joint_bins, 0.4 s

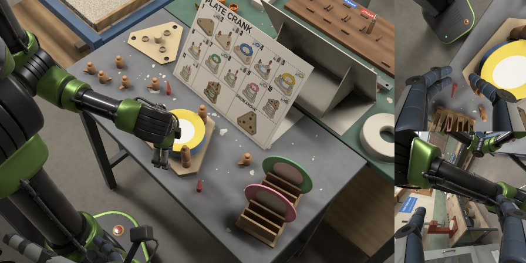R joints 57 9 128 20 115 -14, 121 -347 1420, -52 79 -32, 55 2 -84, 126, tips 0 -75 146, 12 74 147, -12 74 147. L joints -47 -3 98 -35 -99 -85, 360 0 963, -5 -7 -100, 60 80 -9, 30, tips 0 24 145, 12 -23 146, -12 -23 146. Torso joints 835. Base. Camera 228 -602 2019, 19 51 -84, 94 -35 0

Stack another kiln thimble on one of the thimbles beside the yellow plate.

128 128 128 128 128 128 255 128 128 128 128 128 128 128 128 128 133 139 122 125 109 144 101 128 136 128 128 120 128 128 120 128 128 128 128 128
